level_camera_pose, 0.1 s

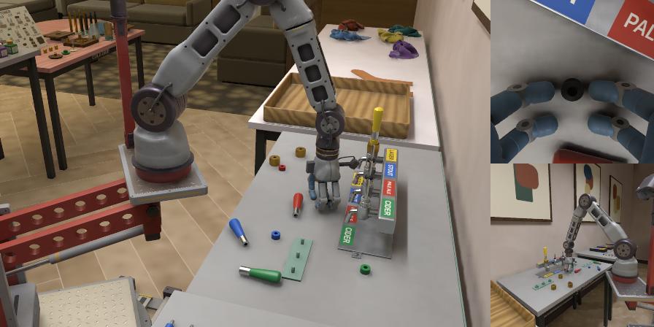R 228 703 1163, 0 100 0, 15 0 -99, 29, tips 18 -23 131, 18 22 130, -18 22 130, -18 -22 130. Base. Camera 700, 1 45 89, 100 -2 0
R557676541500600500515500401029t500500500i500500500m500500500r500500500 B500500500

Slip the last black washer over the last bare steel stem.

R557676541500600500515500401020t500504500i500495500m500493500r500508500
